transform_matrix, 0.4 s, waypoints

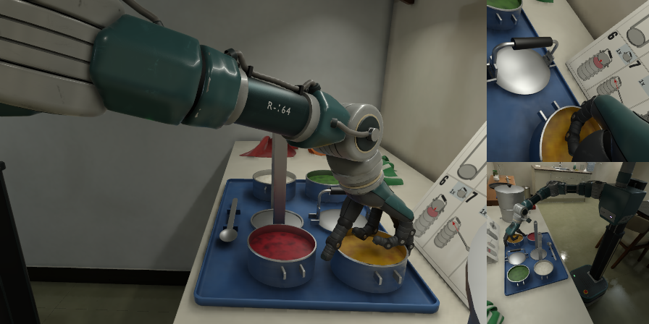R 660 -241 38, -13 -4 -99, 93 35 -13, 85, tips 16 -25 118, 19 31 85, 4 118 123, -13 116 119, -18 33 81. Camera 432 -657 325, 9 95 -30, 100 -9 -1
matrix: -0.351 0.928 -0.127 0.660 0.936 0.348 -0.039 -0.241 0.008 -0.133 -0.991 0.038; gripper: 0.085; thumb: 0.016 -0.025 0.118; index: 0.019 0.031 0.085; middle: 0.004 0.118 0.123; ring: -0.013 0.116 0.119; little: -0.018 0.033 0.081

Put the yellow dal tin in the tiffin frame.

matrix: -0.350 0.928 -0.126 0.660 0.937 0.348 -0.040 -0.241 0.007 -0.132 -0.991 0.039; gripper: 0.069; thumb: 0.015 -0.013 0.123; index: 0.019 0.031 0.086; middle: 0.004 0.106 0.126; ring: -0.013 0.106 0.122; little: -0.017 0.033 0.081
